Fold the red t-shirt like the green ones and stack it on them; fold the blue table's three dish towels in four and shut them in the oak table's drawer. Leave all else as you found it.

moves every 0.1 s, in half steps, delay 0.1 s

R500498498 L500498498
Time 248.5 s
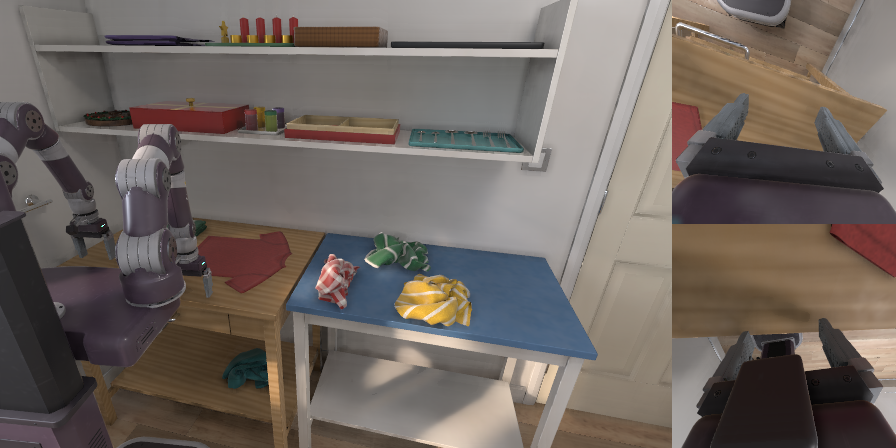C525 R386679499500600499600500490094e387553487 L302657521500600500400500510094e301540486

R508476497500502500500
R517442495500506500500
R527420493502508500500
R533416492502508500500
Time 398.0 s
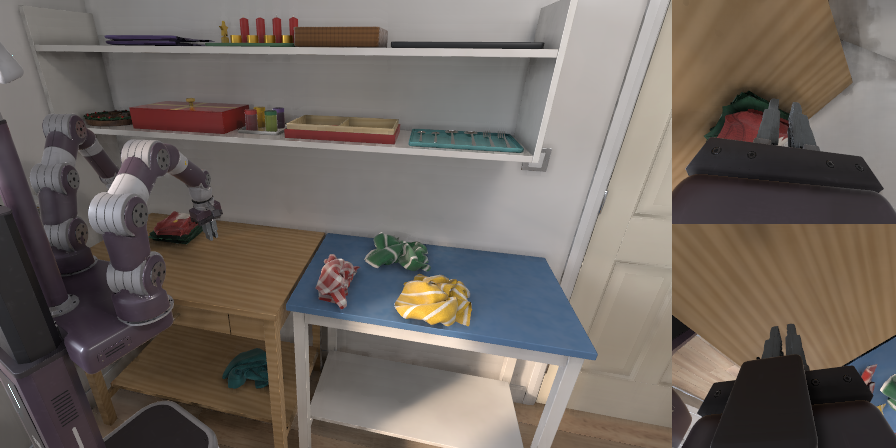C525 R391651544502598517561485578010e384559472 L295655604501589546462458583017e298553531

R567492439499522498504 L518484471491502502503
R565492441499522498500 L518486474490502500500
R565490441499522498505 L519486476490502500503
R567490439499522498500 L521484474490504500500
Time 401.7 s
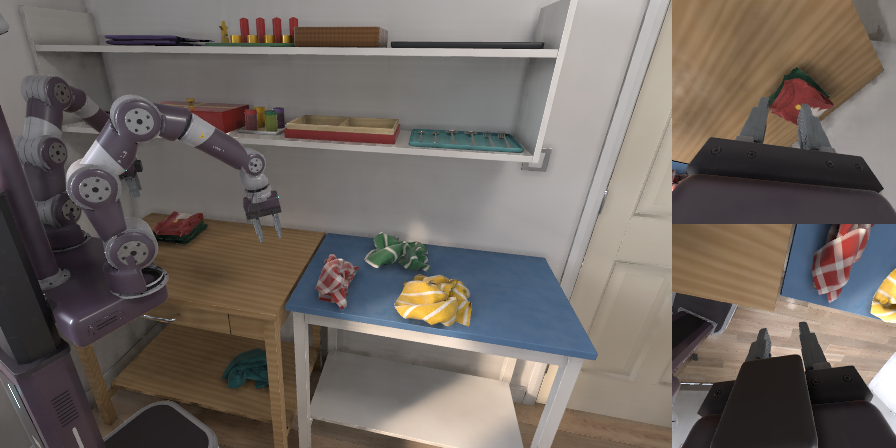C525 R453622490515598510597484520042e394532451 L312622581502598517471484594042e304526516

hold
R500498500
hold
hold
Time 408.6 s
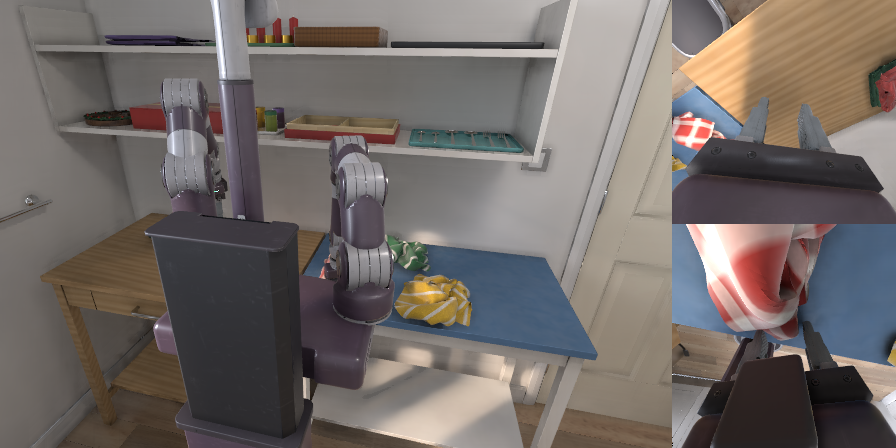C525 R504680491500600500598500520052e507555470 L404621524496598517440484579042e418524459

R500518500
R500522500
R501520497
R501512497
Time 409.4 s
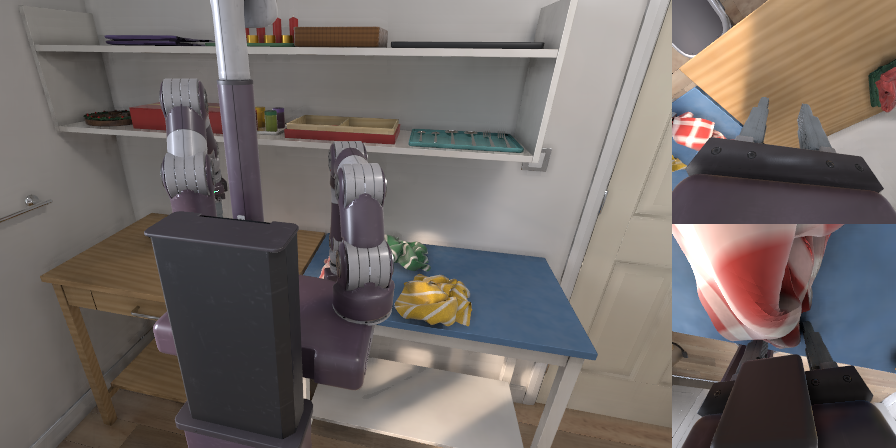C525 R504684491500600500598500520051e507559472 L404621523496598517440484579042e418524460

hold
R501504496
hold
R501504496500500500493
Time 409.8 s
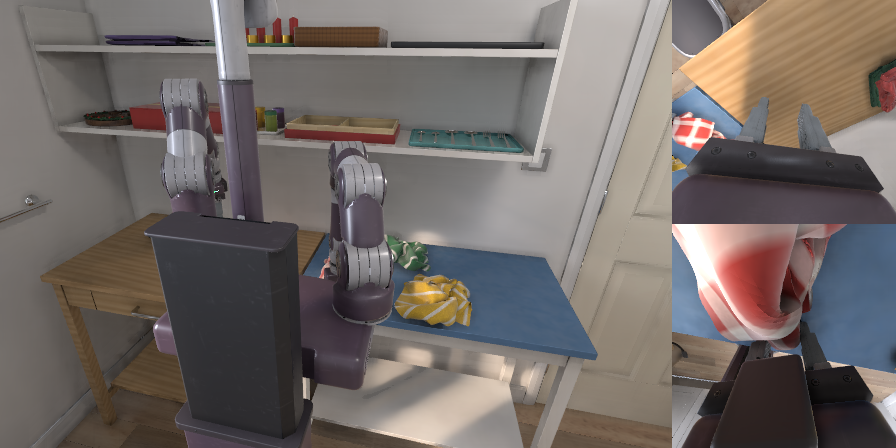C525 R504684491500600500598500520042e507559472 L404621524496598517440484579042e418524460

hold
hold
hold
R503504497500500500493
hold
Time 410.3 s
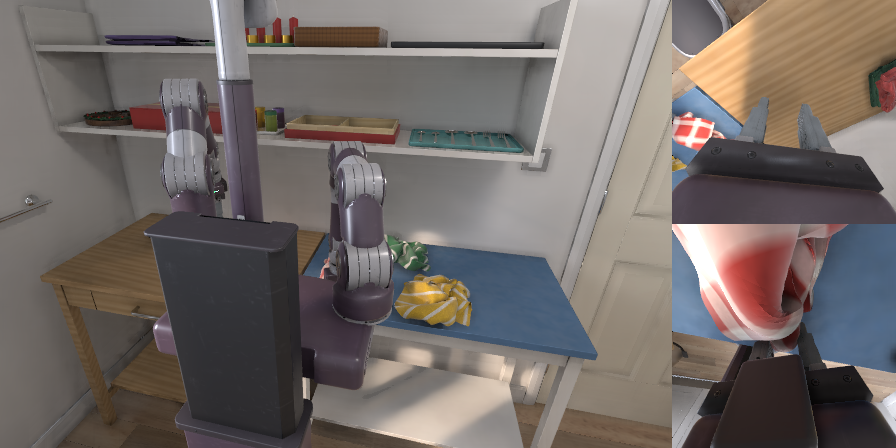C525 R504684491500600500598500520035e507559472 L404621524496598517440484579042e418524460

hold
hold
R503504497500500500493
hold
hold
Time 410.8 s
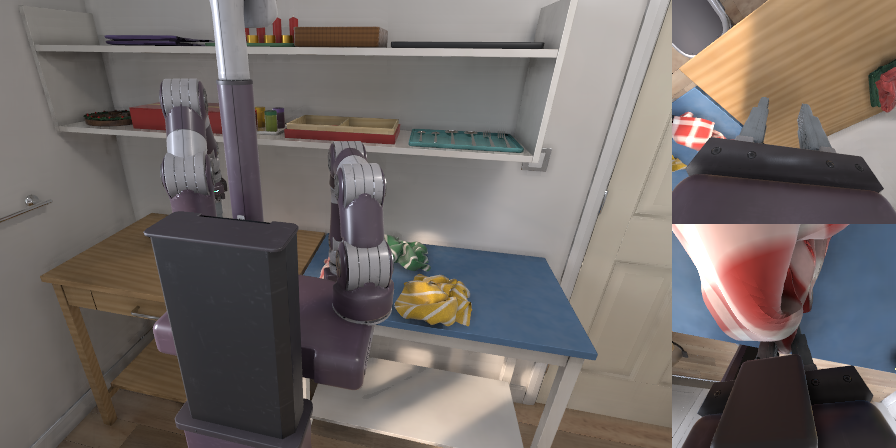C525 R504684491500600500598500520021e507559473 L404621524496598517440484579042e418524460

hold
R503504495500500500493
hold
hold
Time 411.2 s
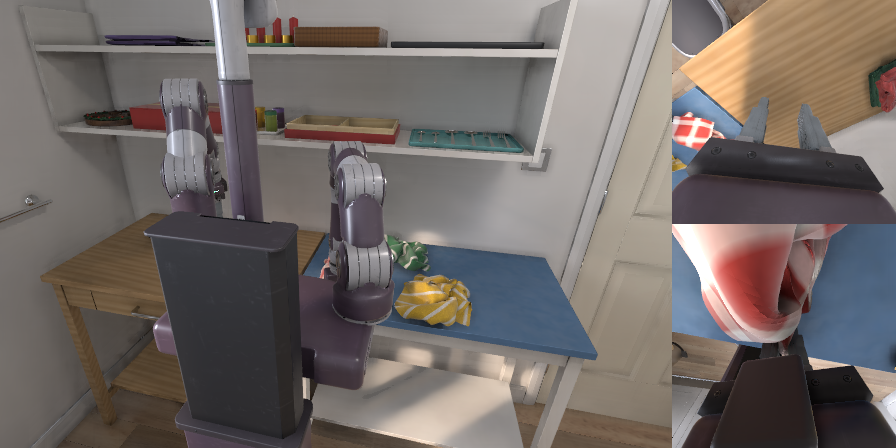C525 R504684491500600500598500520014e507559473 L404621524496598517440484579042e418524460

hold
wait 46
R501502496500500500494
hold
hold
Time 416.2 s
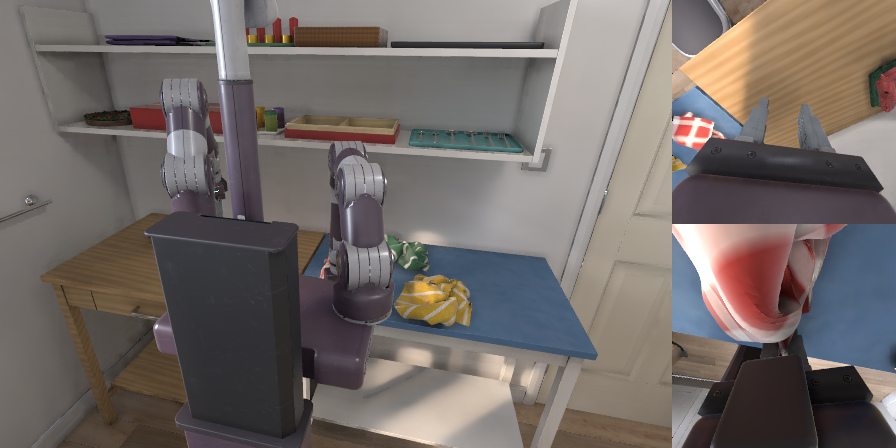C525 R504684491500600499598500520008e507559472 L404621524496598517440484579042e418524460

R500498500
hold
hold
R501500497
hold
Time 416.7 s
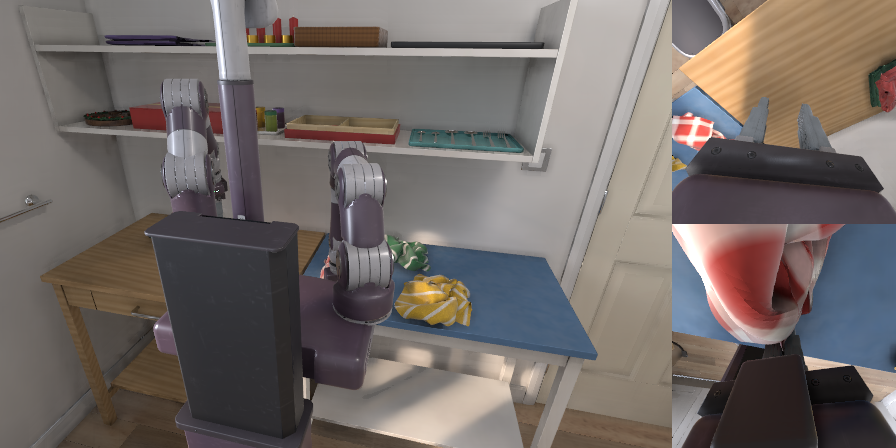C525 R504684491500600500598500520008e507559472 L404621524496598517440484579042e418524459

R501498497500500500495
R501496497
hold
hold
R499494498
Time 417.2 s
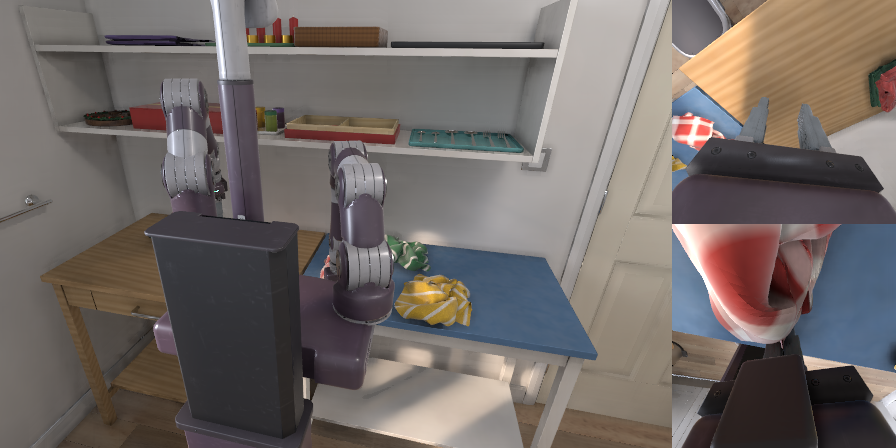C525 R504684491500600500598500520007e507559472 L404621524496598517440484579042e418524459

R499490498
R500480500
R501470502
R499458503
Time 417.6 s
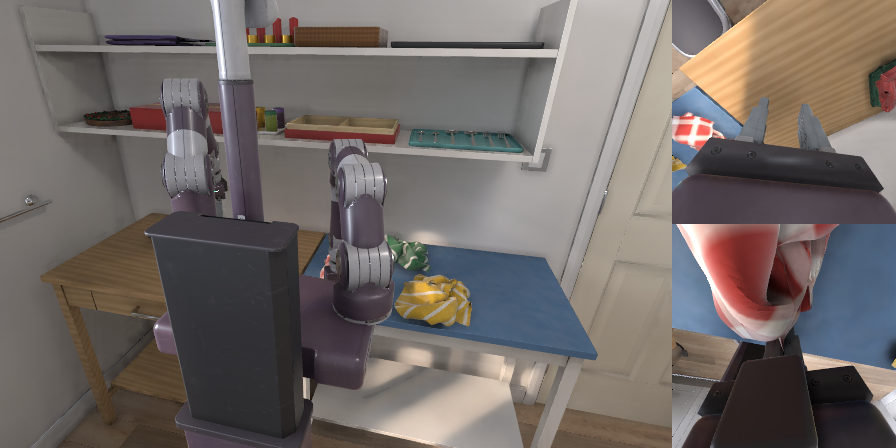C525 R504682491500600500598500520007e507557471 L404621524496598517440484579042e418524459

R499450503
R499454503
R501476502
hold
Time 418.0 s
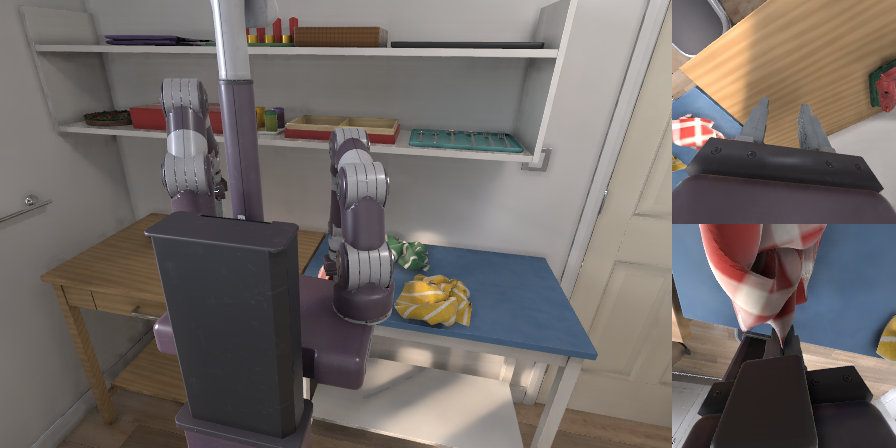C525 R504672492500600500598500520007e507550466 L404621524496598517440484579042e418524459

hold
hold
hold
hold
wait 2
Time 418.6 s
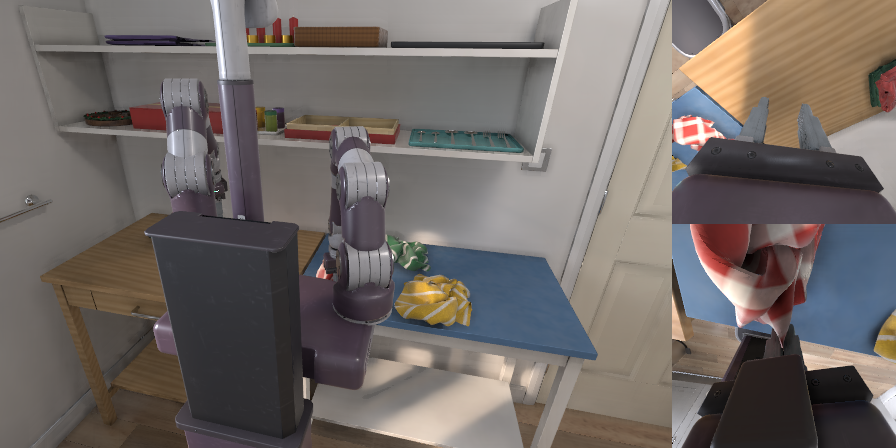C525 R504672492500600500598500520007e507549466 L404621524496598517440484579042e418524459

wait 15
R496468508506498500500
R491438518511498501500
R488426521511498503500
R490428520511496503500
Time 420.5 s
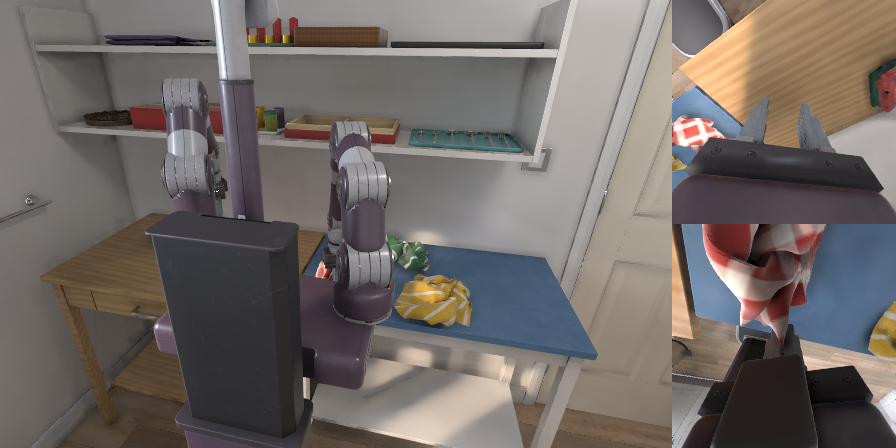C525 R503667494500600503598499521007e507545462 L404621524496598517440484579042e418524459

R491430519511496503500
R491430518511496501500
R489428512511496501500
R490428507511498503500
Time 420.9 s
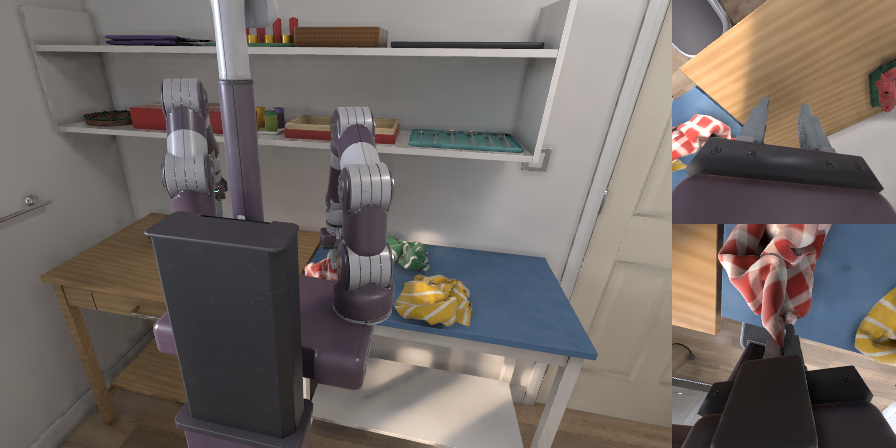C525 R500652499498599511597499523007e508536452 L404621524496598517440484579042e418524460

R490428503516498503500
R490426501523498505500
R489426499525498505500
R491426499525498505500e509466436 Le500502500
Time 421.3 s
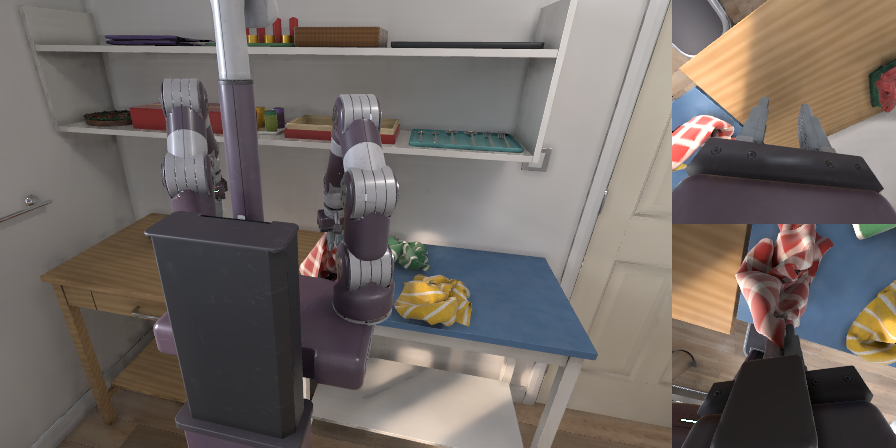C525 R498634501495597525597498525007e510528439 L404621524496598517440484579042e418524460

R492426500525498507500e511466440 Le499504498
R492428500525498507500e513472440 Le501504497
R492428500525498505500
R492424500525498505500
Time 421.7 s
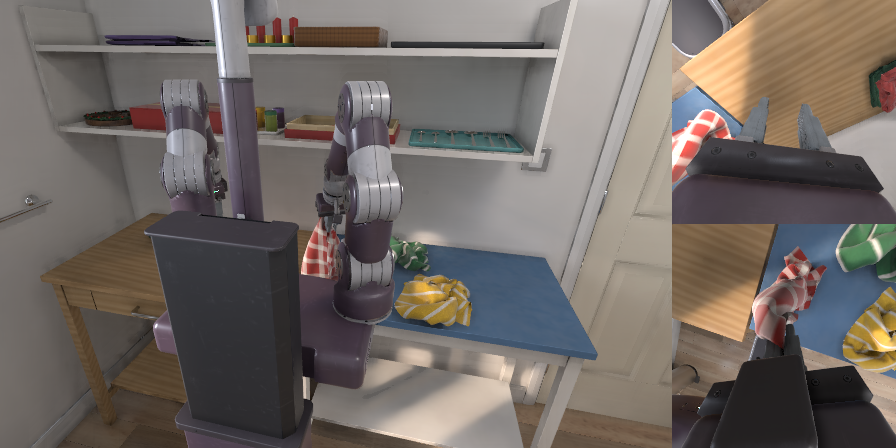C525 R496619501490590543596498526007e513521424 L404621524496598517440484579042e418524459

R494424500525498505500
R494430500525498505500
R496456499
R500484500504500501500
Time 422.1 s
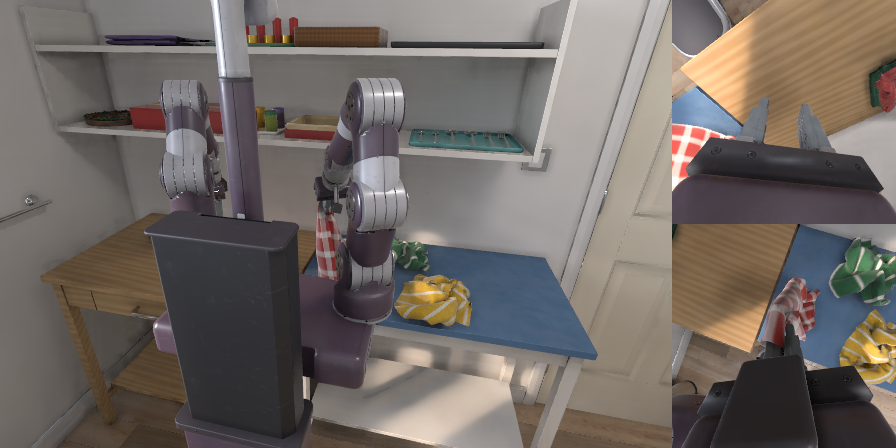C525 R494604501487581557596497527007e516520410 L404621523496598517440484579042e418525459

hold
R500500500
hold
hold
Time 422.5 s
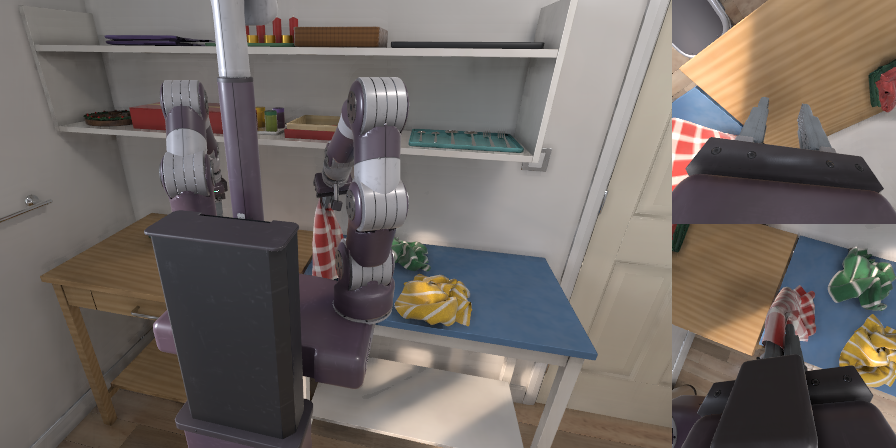C525 R494601502486579560596496527007e516519409 L404621524496598517440484579042e418525459

hold
hold
hold
R502496499 L500494500
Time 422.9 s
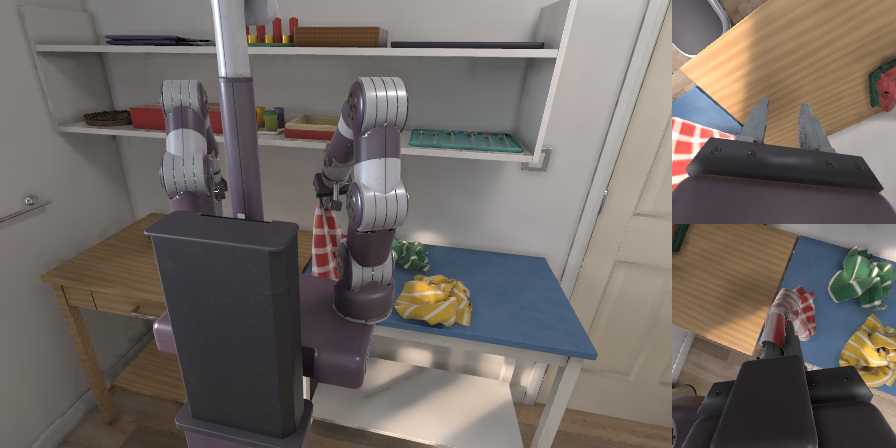C525 R494601501486579560596496527007e516519409 L404621523496598517440484579042e418525459

R501488497e500486500 L501488497e500488500
R501476497e499474503 L501478497e500478500
R499468498e499466503 L499468498e501468502
R499462498e500462500 L500460500e501460502
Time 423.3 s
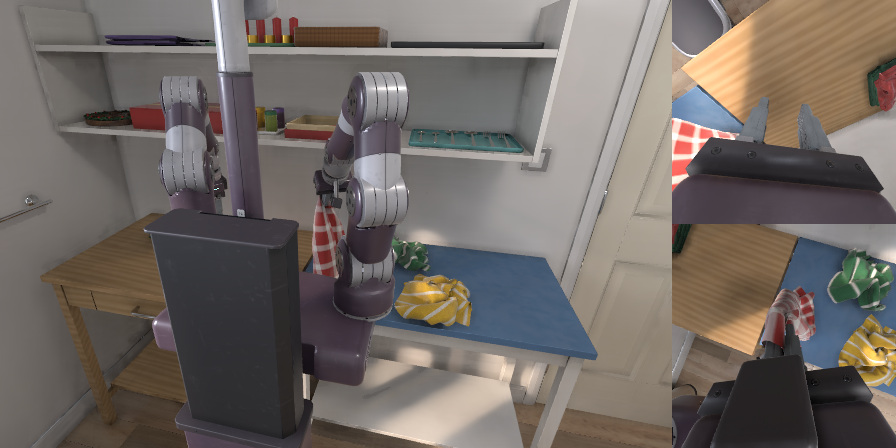C525 R494598501486579560596496527007e516517409 L404618523496598517440484579042e418522459

R502452499e499456498 L502452499e500456500
R502444499e501454496 L501444497e501452496
R501444497e501454496 L501444497e501452496
R501448497e501454497 L501450497e499454498
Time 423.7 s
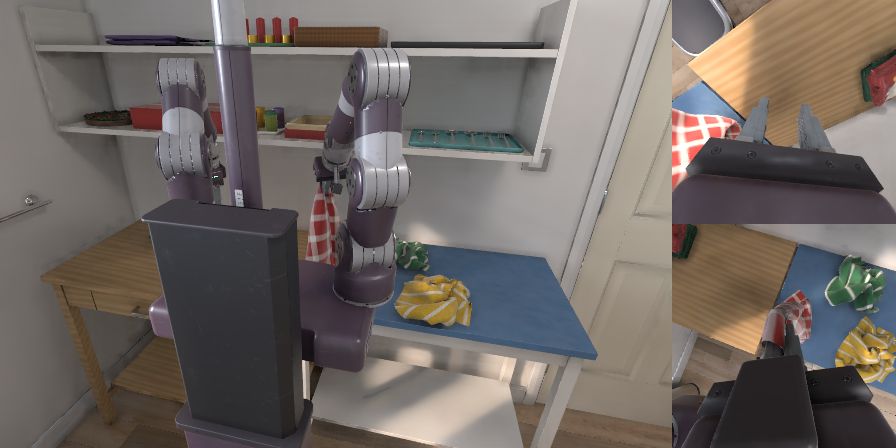C525 R494588502486579560596496527007e516508408 L404608524496598517441484579042e418513458

R499454498e500454500 L500454500e500456500
R500454500e500456500 L500452500e500454500
R500456500e500456500 L499456498e501456502
R502456499e500456500 L501458497e500456500
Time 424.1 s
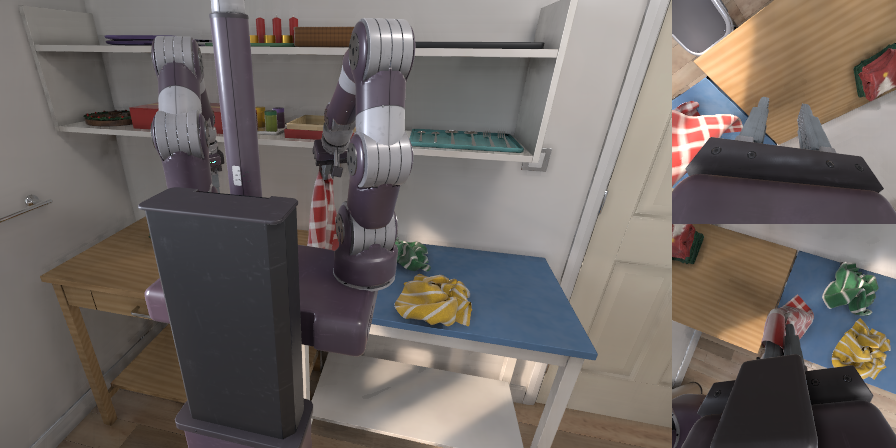C525 R494578501486579560596496527007e516498408 L404598524496598517440484579042e418503458

R501454497e500456500 L502454499e500456500
R501454497e499456498 L502452499e500456500
R501454497e500456500 L499454498e500456500
R500454500e500456500 L499454498e500456500
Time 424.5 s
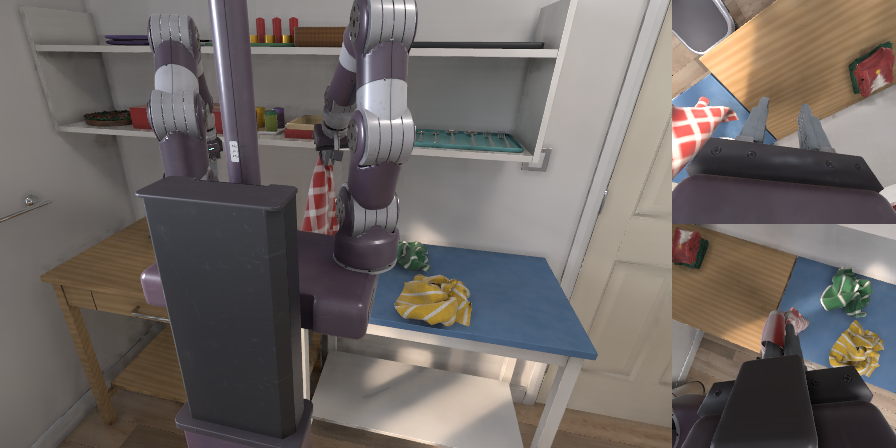C525 R494568501486579560596496527007e516488408 L404588524496598517440484579042e418493458

R500458500e499456503 L502458499e501458502
R501456497e500456500 L502456499e500456500
R501454497e499456498 L499454498e500456500
R501454497e499456498 L501454497e500456500
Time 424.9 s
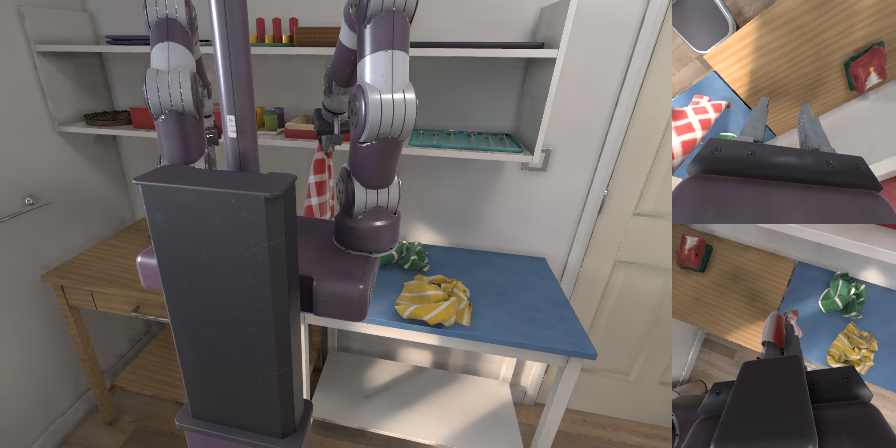C525 R494559501486579560596496527007e516479408 L404579524496598517441484579042e418484458

R501456497e501456502 L501458497e501456502
R502456499e500456500 L501456497e501456502
R500456500e500456500 L499454498e500456500
R499456498e500456500 L500456500e500458500
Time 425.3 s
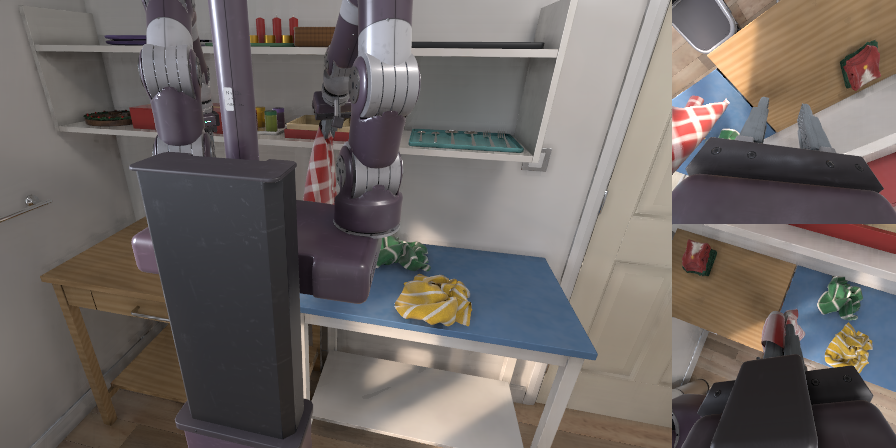C525 R494549501486579560596496527007e516469408 L404569523496598517440484579042e418474458

R501458497e500456500 L502458499e501458502
R501464497e499458504 L501464497e499458504
R502472499e498462507 L501472497e499464504
R502480499e499476504 L500480500e499478503
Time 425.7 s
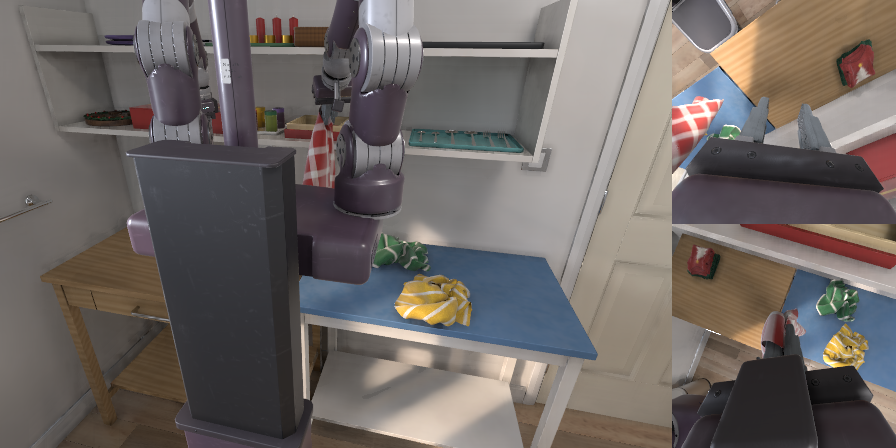C525 R494541501486579560596496527007e516460408 L404561523496598517441484579042e418465459

Le500490500
R499496498
hold
hold
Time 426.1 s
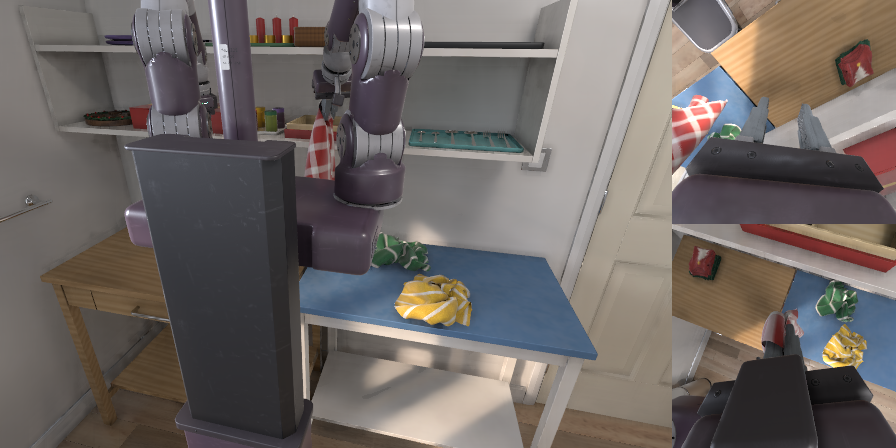C525 R494539502486579560596496527007e516456409 L404559524496598517440484579042e418462459

hold
hold
L501498497
hold
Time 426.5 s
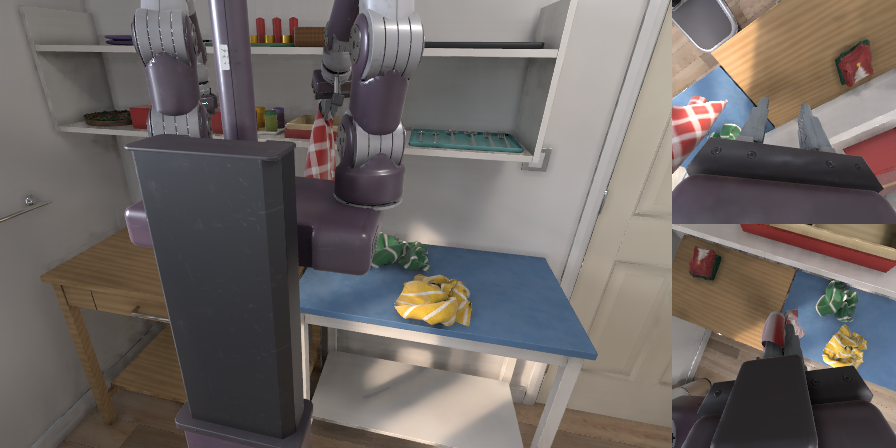C525 R494539501486579560596496527007e516456409 L404559524496598517440484579042e418462459

hold
hold
hold
hold
